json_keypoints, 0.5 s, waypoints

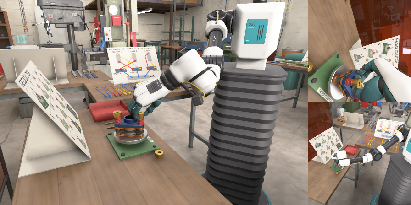R 610 -322 125, -37 -49 -79, 80 -60 -1, 19, tips 19 31 123, 23 64 126, 6 64 125, -10 43 56, -22 42 51. Base. Camera 1155 -40 373, -87 -37 -33, -40 92 1
{"arm": {"points": [654.5, -263.2, 219.9, 594.3, -310.1, 125.3, 625.2, -333.1, 124.9], "thumb": [18.9, 30.7, 123.5], "index": [22.6, 64.4, 126.0], "middle": [5.9, 64.0, 125.4], "ring": [-10.4, 43.1, 55.7], "little": [-22.2, 42.1, 50.5]}, "base": [0.0, 0.0, 0.000]}

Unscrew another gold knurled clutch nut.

{"arm": {"points": [645.9, -255.9, 220.7, 600.8, -315.6, 126.2, 621.4, -326.7, 126.3], "thumb": [15.5, 62.8, 108.8], "index": [20.2, 42.8, 117.0], "middle": [5.4, 46.4, 116.6], "ring": [-10.8, 42.7, 55.5], "little": [-21.5, 41.2, 50.9]}, "base": [0.0, -0.3, 0.000]}
